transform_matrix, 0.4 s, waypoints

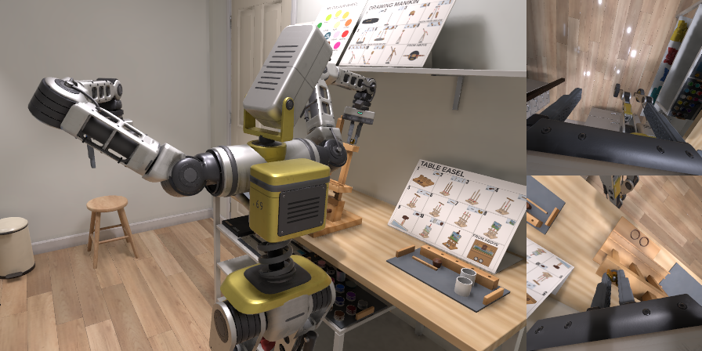R 249 -527 347, -1 22 -98, 64 75 16, 13. L 382 315 329, 0 0 -100, 0 -100 0, 110. Base. Camera -727 494 612, 81 -51 -29, -53 -85 3
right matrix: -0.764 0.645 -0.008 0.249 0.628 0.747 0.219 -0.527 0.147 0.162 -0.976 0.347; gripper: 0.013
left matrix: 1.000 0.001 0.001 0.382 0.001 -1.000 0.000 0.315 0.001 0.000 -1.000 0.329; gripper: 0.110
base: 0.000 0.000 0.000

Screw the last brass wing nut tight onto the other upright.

right matrix: -0.415 0.910 -0.002 0.248 0.887 0.406 0.220 -0.527 0.201 0.090 -0.976 0.347; gripper: 0.000
